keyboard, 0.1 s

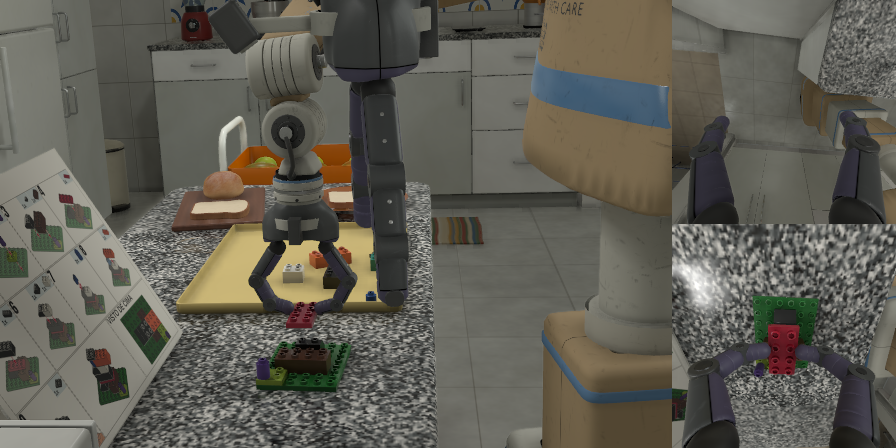R -55 408 1085, 0 100 0, 99 0 -15, 25, tips 0 -22 130, 0 20 130. L 18 149 520, 0 100 0, -6 0 100, 126, tips 0 75 146, 0 -74 147. Base. Camera 473, -1 26 97, 100 4 0

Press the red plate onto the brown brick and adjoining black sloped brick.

R> f7 s2 x15
